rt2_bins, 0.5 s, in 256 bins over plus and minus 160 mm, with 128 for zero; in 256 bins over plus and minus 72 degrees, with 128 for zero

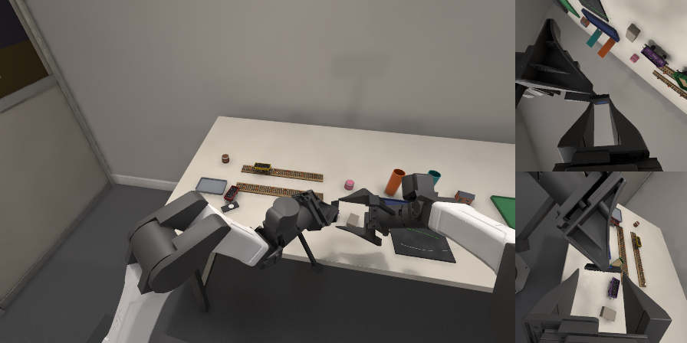R 528 -73 170, 25 75 -61, 91 3 41, 75. L 528 -47 168, 86 -50 -4, 32 61 -73, 26. Camera 35 23 714, 72 20 -66, 27 -96 0

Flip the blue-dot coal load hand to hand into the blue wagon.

0 130 131 126 128 127 127 0 128 128 128 128 128 128 180
